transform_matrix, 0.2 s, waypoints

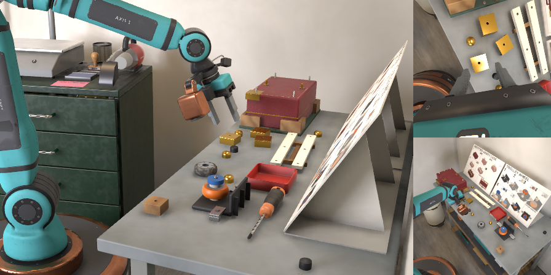R 400 426 873, 25 31 -92, 92 22 33, 57. Camera 1403 -650 1329, -67 67 -33, 70 71 1
matrix: -0.300 0.921 0.250 0.400 0.924 0.216 0.315 0.426 0.236 0.326 -0.916 0.873; gripper: 0.057

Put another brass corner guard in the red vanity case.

matrix: -0.295 0.927 0.232 0.401 0.930 0.223 0.292 0.427 0.219 0.302 -0.928 0.870
